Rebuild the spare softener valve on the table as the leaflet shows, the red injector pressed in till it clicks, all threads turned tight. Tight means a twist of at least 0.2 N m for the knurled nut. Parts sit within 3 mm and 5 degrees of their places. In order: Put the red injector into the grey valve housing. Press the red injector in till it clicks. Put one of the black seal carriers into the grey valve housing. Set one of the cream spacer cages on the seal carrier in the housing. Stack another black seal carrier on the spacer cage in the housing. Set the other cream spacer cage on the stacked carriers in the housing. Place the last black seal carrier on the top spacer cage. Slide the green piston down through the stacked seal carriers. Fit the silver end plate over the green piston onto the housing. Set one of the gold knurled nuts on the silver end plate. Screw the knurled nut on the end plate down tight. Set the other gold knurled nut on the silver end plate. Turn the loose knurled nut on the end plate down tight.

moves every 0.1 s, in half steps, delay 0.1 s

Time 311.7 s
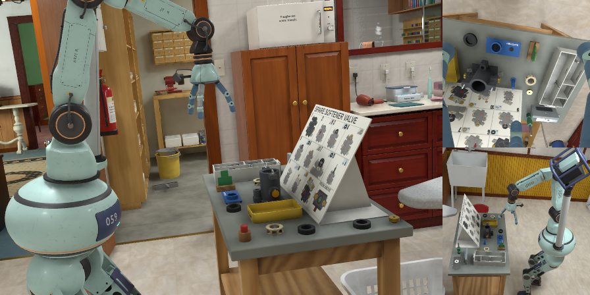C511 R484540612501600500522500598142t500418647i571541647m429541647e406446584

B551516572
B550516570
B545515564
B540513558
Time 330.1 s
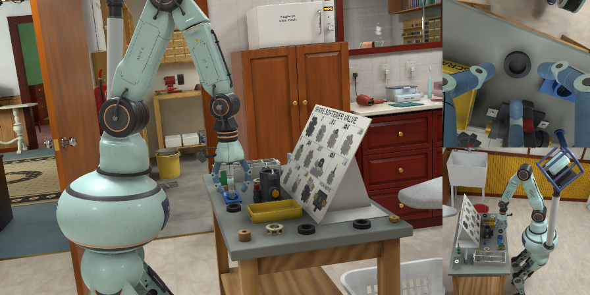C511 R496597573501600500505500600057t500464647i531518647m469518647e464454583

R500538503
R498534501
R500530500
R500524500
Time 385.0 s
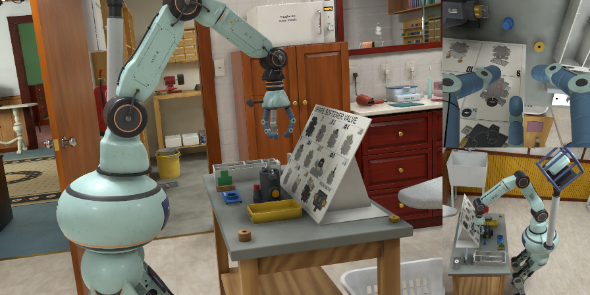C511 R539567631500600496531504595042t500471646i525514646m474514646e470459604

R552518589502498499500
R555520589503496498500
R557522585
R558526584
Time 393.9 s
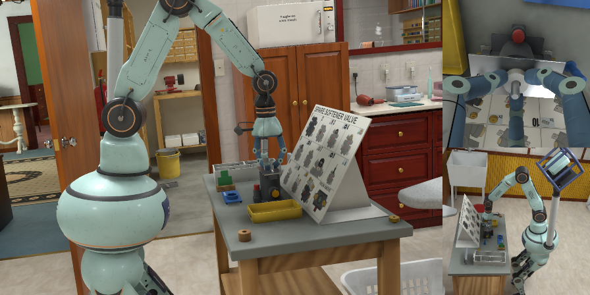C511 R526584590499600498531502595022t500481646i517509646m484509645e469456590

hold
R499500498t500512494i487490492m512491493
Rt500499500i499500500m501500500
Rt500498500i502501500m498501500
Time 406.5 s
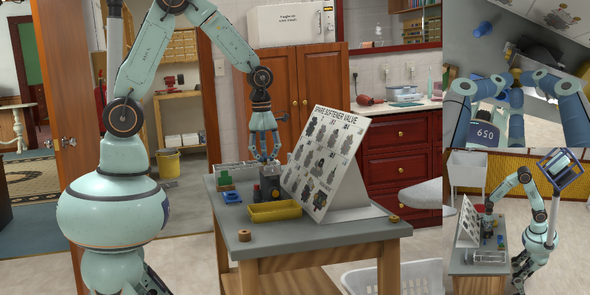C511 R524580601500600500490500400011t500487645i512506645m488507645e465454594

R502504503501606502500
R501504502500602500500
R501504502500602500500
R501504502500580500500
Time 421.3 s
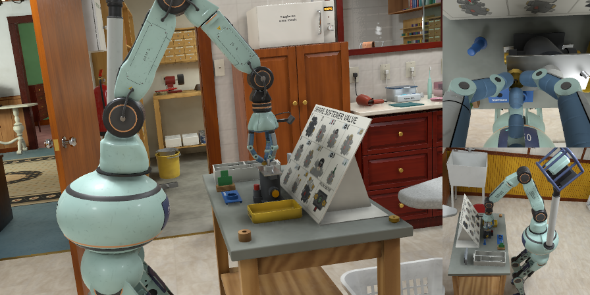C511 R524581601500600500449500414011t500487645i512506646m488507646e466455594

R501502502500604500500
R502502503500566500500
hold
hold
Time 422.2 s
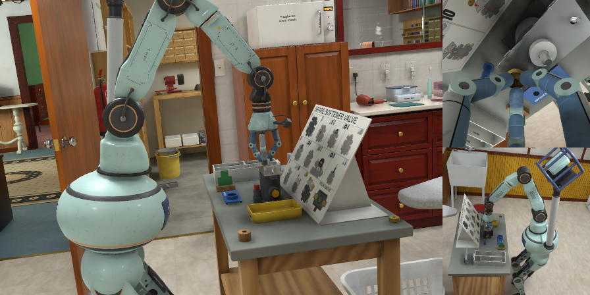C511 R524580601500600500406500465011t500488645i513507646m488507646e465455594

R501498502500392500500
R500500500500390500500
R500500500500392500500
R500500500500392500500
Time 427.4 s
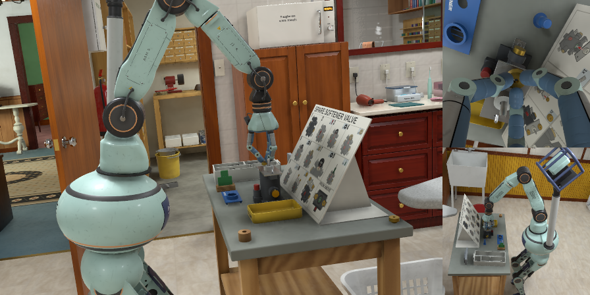C511 R524581601500600500599500488011t500487645i513506646m488507645e466455594

R500504503498610501500
R500504503498614501500
R501504502500610500500
R501504502500612500500
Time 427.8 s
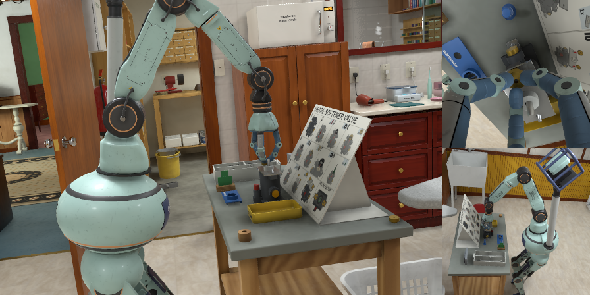C511 R524581601500600500558500419011t500487645i513506646m488507645e466455594

R501502502500612500500
R501502502500614500500
R501502502500612500500
R501502502500610500500
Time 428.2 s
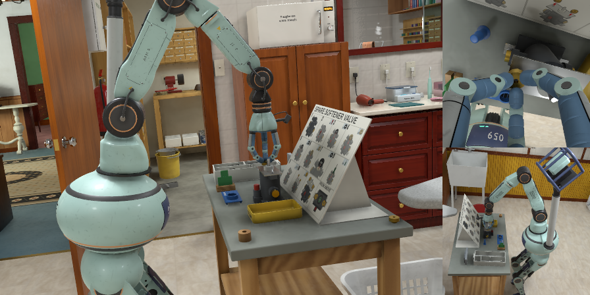C511 R524581601500600500478500402011t500488645i513506646m488507645e466455594

R501502502500612500500
R501502502500612500500
R501502502501604502500
R501502502501566502500
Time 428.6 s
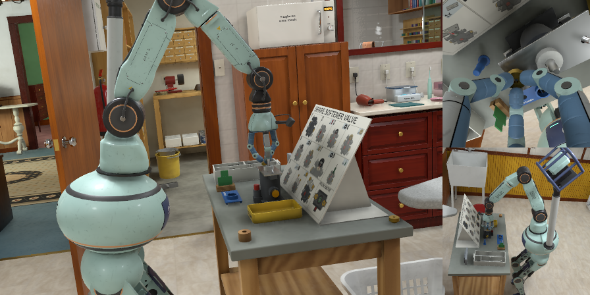C511 R524581601500600500414500450011t500488645i513506646m488507645e466455594

R501502502500524500500
hold
hold
R501496502
R501490502500492500500t500508496i485494492m512493493
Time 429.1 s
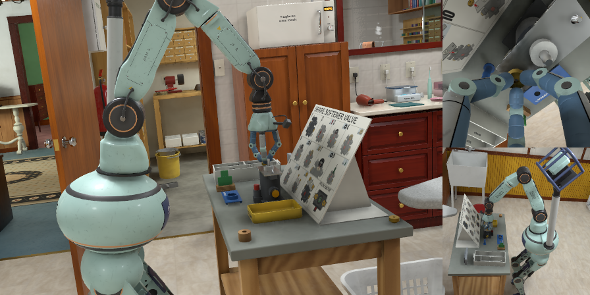C511 R524581601500600500405500467011t500488645i513506646m488507645e466455594

R501488502500454500500t500499499i496500497m502498498
R501490502502412499500t500493502i504504500m495503501
R500496500502394499500t500488504i509505503m490506504
R500500500500392500500
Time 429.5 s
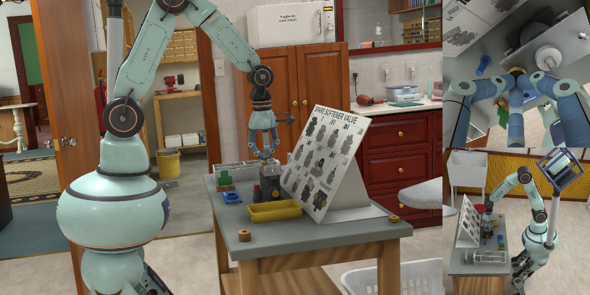C511 R524579601500600500422500437007t500487644i510506643m490505643e465454594

R500500500500390500500
R500502500500390500500m499501500
R499502498502390499500
R500500500503390500500
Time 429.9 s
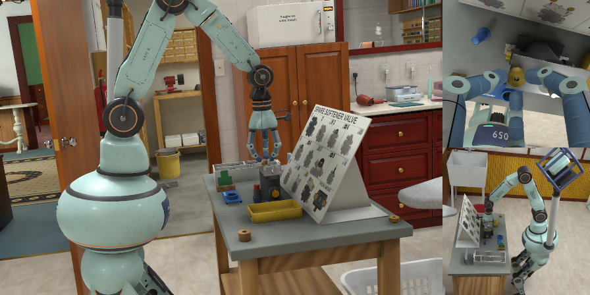C511 R524579601500600500494500400025t500480646i518510647m482510647e465454594

R500500500500390500500
R500500500500388500500
R500500500500390500500
R500500500500390500500
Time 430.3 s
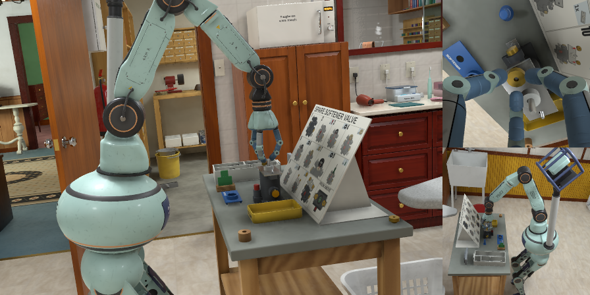C511 R524579601500600500570500428025t500479646i518510647m482510646e465454594

R500500500500392500500
R500500500502388499500
R500500500502390499500
R500500500500390500500
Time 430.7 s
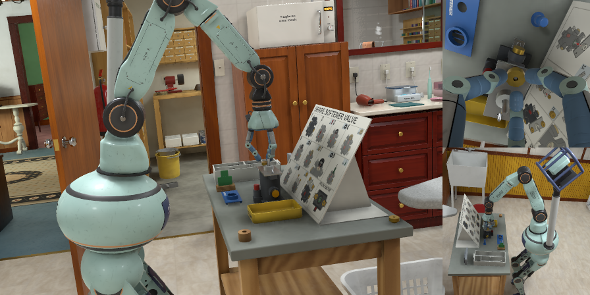C511 R524579601500600501600500504025t500479646i518510647m482510646e465454593

R500500500500390500500
R500500500500388500500
R500500500500388500500
R500500500500390500500
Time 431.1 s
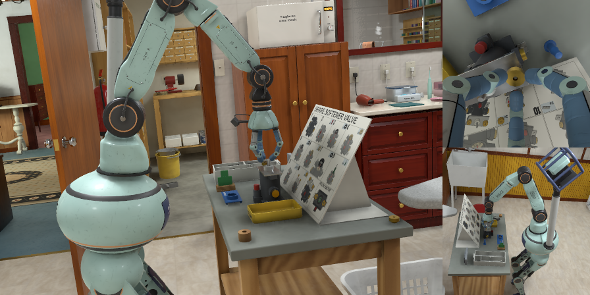C511 R524579601500600500564500577025t500479646i518510647m482510646e465454593

R500500500500390500500
R500500500502390499500
R500500500502390499500
R500500500500390500500
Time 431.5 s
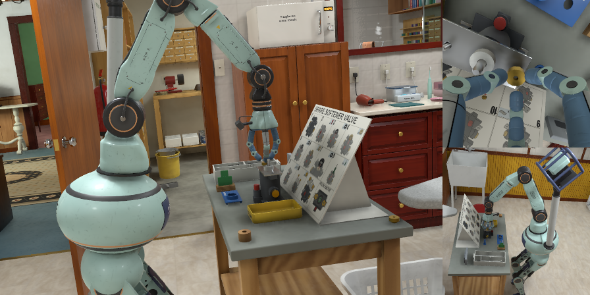C511 R524579601500600501486499599025t500479646i518510647m482510646e465454593

R500504500500390500500
R500506500500390500500
R500508500502390499500
R500510500502398499500
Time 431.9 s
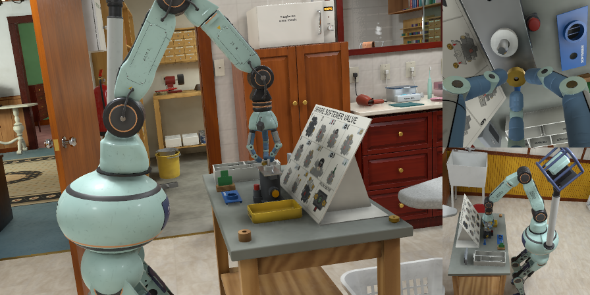C511 R524580601499600500417499556025t500479646i518510647m482510646e466455594

R500506500499438498500
R500502500499476498500
hold
hold
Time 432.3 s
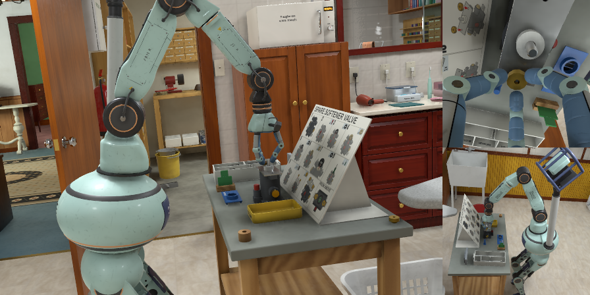C511 R524581601500600500400500510025t500479646i518510647m482510646e466455594

R500500500501502502500t500505500i495498500m504498500
R499500498501504502500
Rt500505500i495498500m504498500
R500500500500508500500t500504498i495497497m505497498
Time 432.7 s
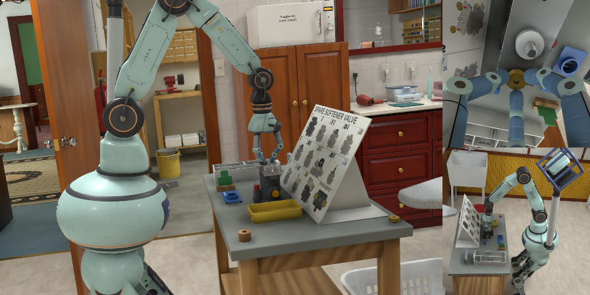C511 R524581601499600501401499511021t500482647i516509647m484509647e466455594

R500502500500542500500t500506497i492495496m507495496
R500502500500580500500t500507497i491495496m508495496
R500500500498598501500
R500502500498604501500
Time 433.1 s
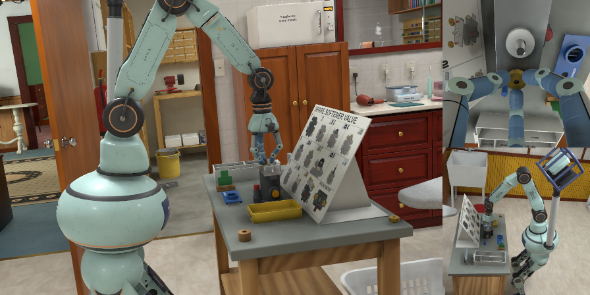C511 R524581601500600501409499541017t500483646i515508647m486508646e466455594

R500504500498602501500
R500504500500602500500t500503499i492497496m506496497
R500504500500602500500t500504499i492496496m507496497
R500504500498604501500t500505498i490496495m508495496
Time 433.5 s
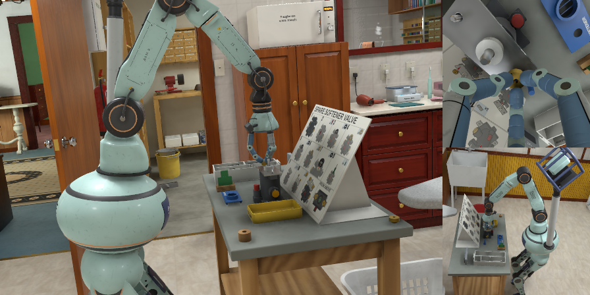C511 R524581601500600501463499593012t500487645i513506646m488507645e466455594

R500504500500602503500t500506497i489495494m509494495
R500504500501604502500i488494494m510493495
R500504500500602500500t500507496i487494493m511493493
R500504500498602501500t500508496i486493492m512492493
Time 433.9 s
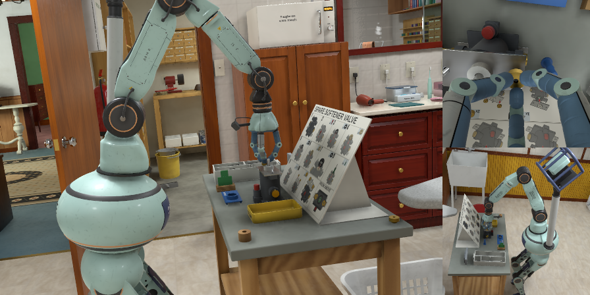C511 R524581601500600501539499592011t500487645i513506646m488507645e466455594

R500504500498602501500t500509495i485493491m513492492
R499504498500602500500t500510495i484492491m514491492
R497504500500604500500t500511495i483492490m515491491
R498504501500604503500t500512494i482491489m516490490
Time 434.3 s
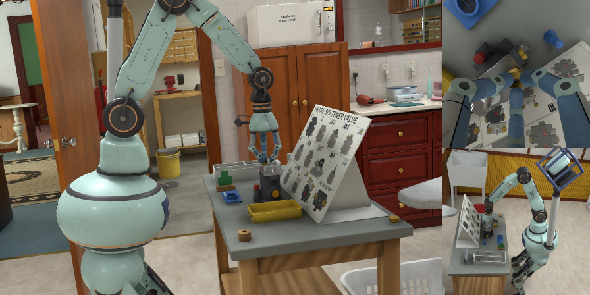C511 R524581601500600501592500539011t500487645i513506646m488507645e466455594

R498504501500604503500t500512493i481490488m517490489
R498506501500604500500t500513492i480490487m519489488
R498508501500602500500
R498512501500598503500t500515492i478489486m520488487
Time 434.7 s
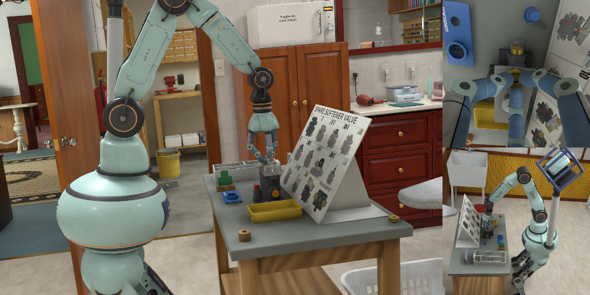C511 R524581601500600501593500462011t500487645i513506646m488507645e466455594

R498512501500574503500t500516491i477488484m521487485
R498512501501548502500
R498512501501538502500t500517490i476487483m523486484
R498512501498536501500t500518489i475487482m524486483
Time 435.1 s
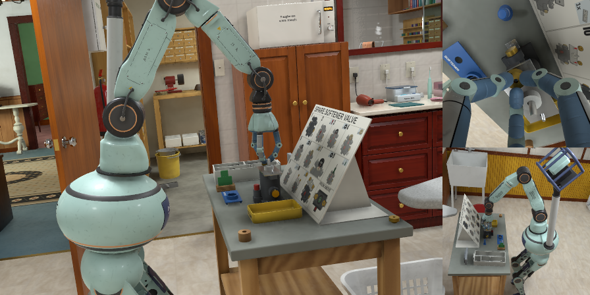C511 R524581601500600501558501419011t500487645i513506646m488507645e466455593

R500512503498534501500t500519489i474486481m525485482
R498512501501534502500t500520488i473486480m526485481
R498512501501528502500
R500512503501522502500
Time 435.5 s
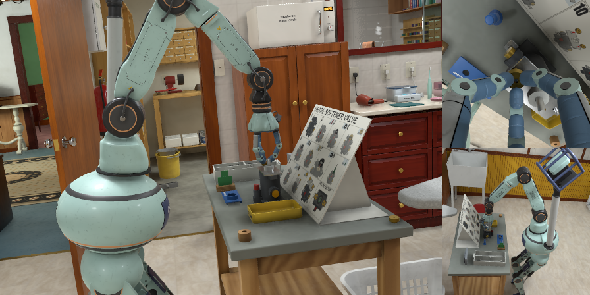C511 R524581601500600501535500406011t500487645i513506646m488507645e466455594

R500512503501520502500
R500512503501520502500
R500512503498520501500
R500512503498520501500
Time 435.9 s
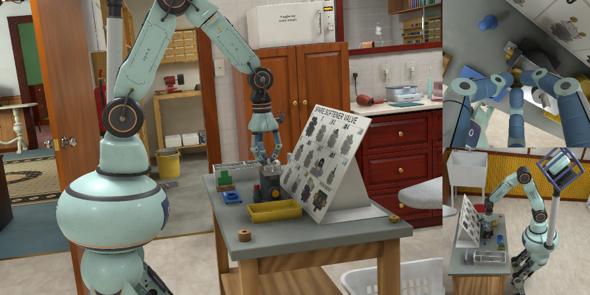C511 R524581601500600501519501402011t500487645i513506646m488507645e466455593

R500512503501520502500
R500512500501520502500
R501512502501520502500
R500512503501520502500
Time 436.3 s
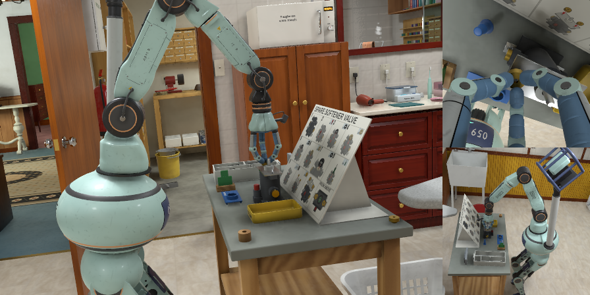C511 R524581601500600500504500400011t500487645i513506646m488507645e466455594

R501512502501520502500
R501512502501520502500
R501512502501520502500
R501512502500520500500
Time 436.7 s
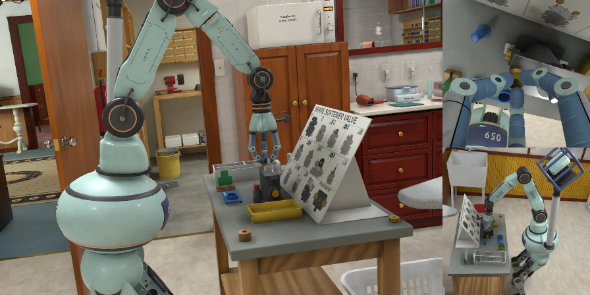C511 R524581601500600501490501401011t500488645i514506646m489508645e466455594

R501512502500520500500
R501512502501520502500
hold
hold
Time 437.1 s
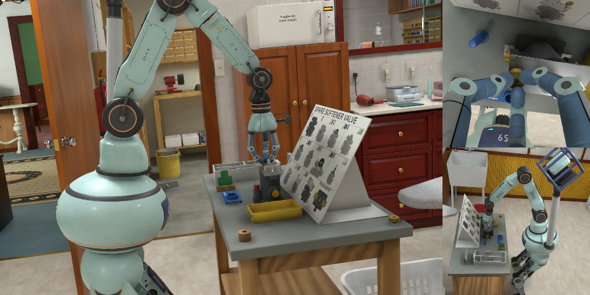C511 R524581601501600501475501403011t500488645i514505646m490508645e466455594

hold
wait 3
R500500503t500517490i474488483m521485484
R498492504501498502500t500506496i486495492m509492493
R496490505501476502500t500493500i501504499m495501499
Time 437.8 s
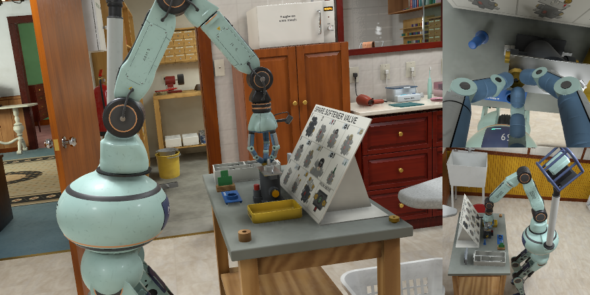C511 R524581601500600501474501403011t500488645i514505646m490508646e466455594

R496490505500452500500t500488502i507507501m489504501
R497494502500440500500i508507501m487506503
R500502500500442500500i507505502m491504503
R502514499500464500500m497502501
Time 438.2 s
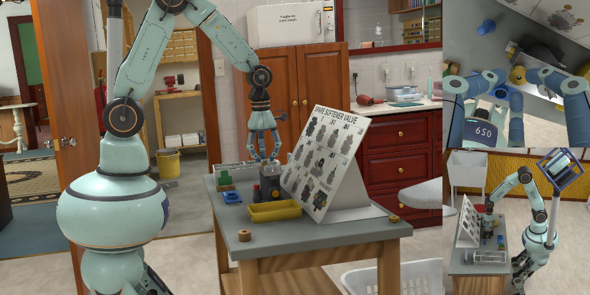C511 R523579601500600500509500400030t500477647i520511647m481511646e465454594

R500522500t500499500i501500500
R498516501
hold
hold
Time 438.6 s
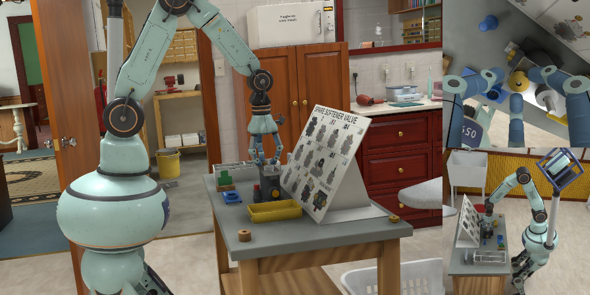C511 R523583601500600500519500402033t500476647i521512647m479512647e467455594

hold
R500500497500498500500t500505500i495497500m505497500
hold
Rt500505500
Rt500505500i500500499m505497500
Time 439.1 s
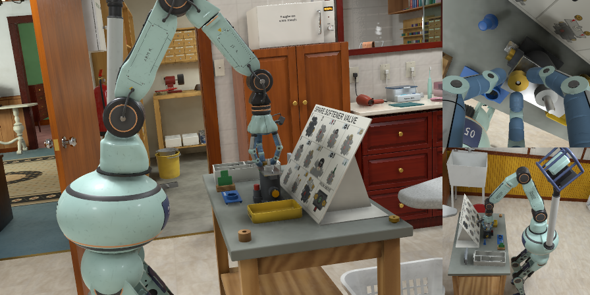C511 R523583601500600500520500402027t500479647i519511647m482511647e467455594

Rt500505500i500500499m505497500
R498500501500502500500t500505500m501499500
R500500500500512500500t500509495i485492493m512493493
R500502500500522500500t500516491i476486487m521488486
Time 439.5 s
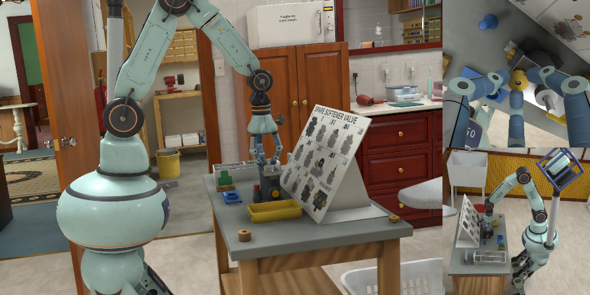C511 R523583601500600500519500402022t500483647i520511647m485509648e467455594

R500500500500526500500t500519488i472484483m525485482
R500500500500528500500m524486483
R503500500500528500500
R503498500500528500500t500521488i468485480m525484481
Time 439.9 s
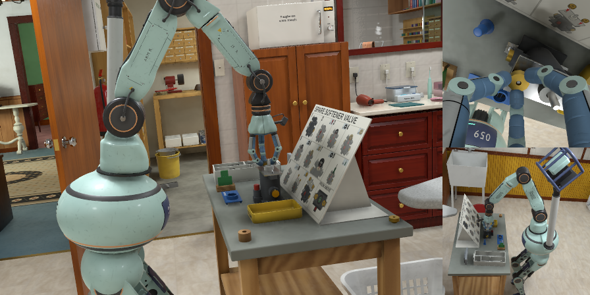C511 R523583601500600500501500400018t500485646i519508646m488508646e467455594

R503498500500528500500t500523486i465485476m528482478
R503498500500528500500t500525484i462484473m528480475
R504498499500530500500i461486473m527480476
R504498499500530500500i461487474m526479476
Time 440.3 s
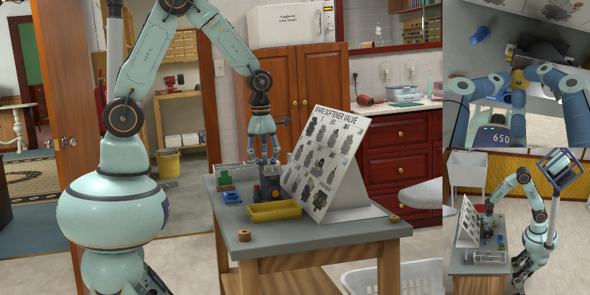C511 R523583601500600500480500402018t500485646i520506646m490510645e467455594

R504498499500528500500i461488474
R504498499500530500500
R504498499500530500500
R505498496500528500500t501524485i460489474m525478477
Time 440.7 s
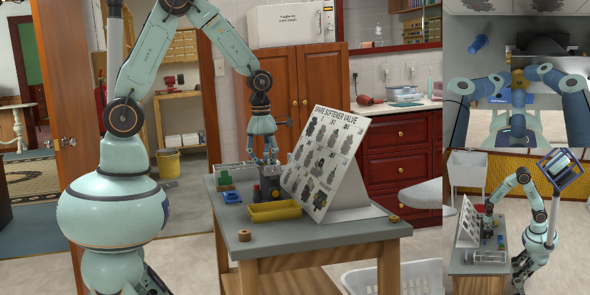C511 R523583602499600501460500408017t500485645i521506646m490510645e467455594

R505498496500518500500
hold
Rt501524484i459491473m525477477
Rt501524484
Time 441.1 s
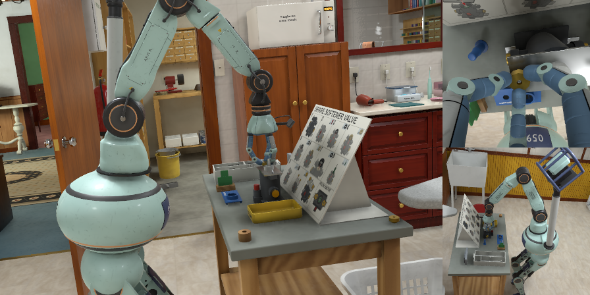C511 R523583602499600501449500414017t500485645i521506646m490510645e467455594

Rt501524484m524477477
Rt501524485i459491473
Rt502524485i458492473
Rt502524485
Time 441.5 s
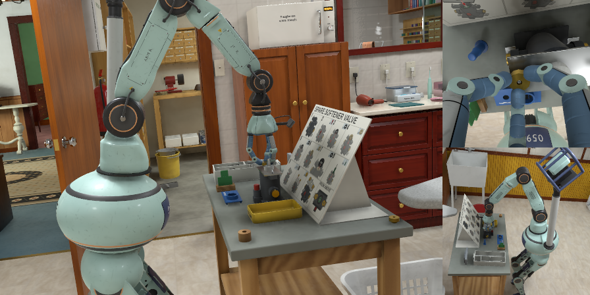C511 R523583602499600501449500414017t500485645i520507646m489508645e467455594

Rt502524485
Rt502524485
Rt502524485
Rt502524485i458492473
Rt501519489i466490479m521485484
